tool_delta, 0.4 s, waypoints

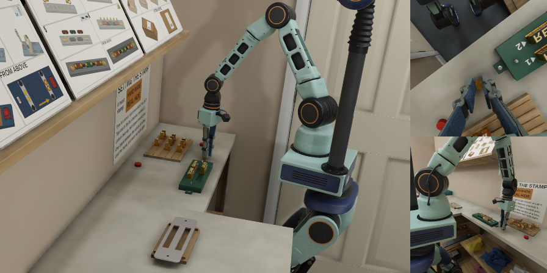R 89 810 2028, 1 100 -1, -52 0 -86, 17. Base. Camera 1665, 3 35 94, 100 -10 0

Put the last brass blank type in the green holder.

R500500490500500500495 B500500500
